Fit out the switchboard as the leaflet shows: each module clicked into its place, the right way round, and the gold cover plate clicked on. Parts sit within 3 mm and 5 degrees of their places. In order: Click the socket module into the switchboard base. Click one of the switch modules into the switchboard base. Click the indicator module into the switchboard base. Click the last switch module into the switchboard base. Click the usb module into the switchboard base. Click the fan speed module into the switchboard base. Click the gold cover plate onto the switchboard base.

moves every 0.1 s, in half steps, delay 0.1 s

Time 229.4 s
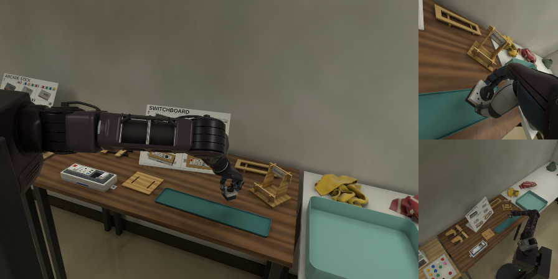C525 R530652460500600500589499546039t513513604i520565605m505565605r491535547l482535543e503568394

R377484508499426502500
R379484505499426502500
R378486504499426502500
R378486501499426502500
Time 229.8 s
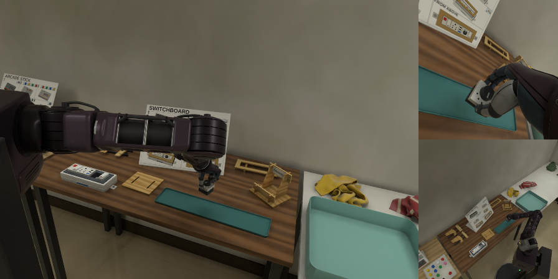C525 R506648462501600500554500584039t513513604i520565605m505565605r491535547l482535543e503565388

R376486500499426502500e501494493
R377486498499426502500
R377486498499426502500
R378488497499426502500
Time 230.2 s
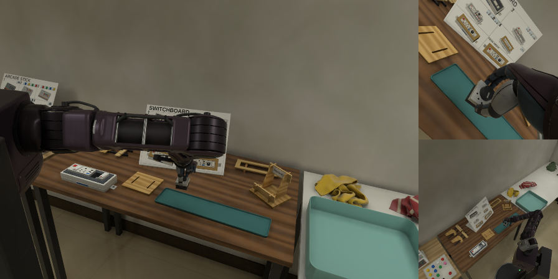C525 R483644462501600500510500600039t513513604i520565605m505565605r491535547l482535543e503564386

R377488496499426502500
R377488496499426502500
R377488496499426502500
R380488495499426502500
